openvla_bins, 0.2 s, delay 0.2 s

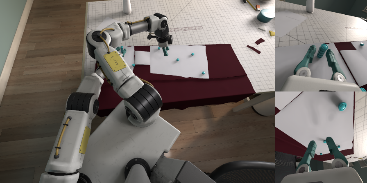R 169 -238 795, 35 47 81, 24 -88 41, 27. L -102 -259 847, 33 -68 66, 94 32 -14, 27. Camera 697, 0 -41 -91

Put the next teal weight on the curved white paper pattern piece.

91 120 126 133 104 136 95 129 128 129 128 128 128 68
